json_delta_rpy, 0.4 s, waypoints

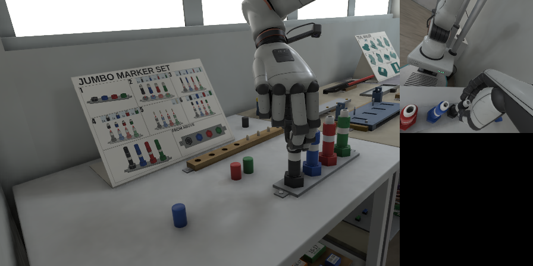R 460 175 962, 0 0 -100, -92 39 0, 24, tips 22 43 176, 33 88 178, 9 89 177, -14 61 80, -31 59 72. Base. Camera 60 553 1167, 87 -37 -32, -42 -90 -10

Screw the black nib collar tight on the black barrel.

{"arm": {"position": {"x": 0.1, "y": 0.0, "z": 1.6}, "rotation": {"roll": 0.0, "pitch": 0.1, "yaw": 7.4}, "grip": 0.20, "thumb": {"thumb_x": 0.1, "thumb_y": -1.2, "thumb_z": 0.2}, "index": {"index_x": -0.1, "index_y": 3.5, "index_z": 0.0}, "middle": {"middle_x": 0.0, "middle_y": 2.1, "middle_z": 0.1}, "ring": {"ring_x": 0.0, "ring_y": -2.2, "ring_z": 4.2}, "little": {"little_x": -0.1, "little_y": -1.6, "little_z": 4.1}}, "base": {"forward": 0.1, "left": 0.1, "turn_left": 0.0}}
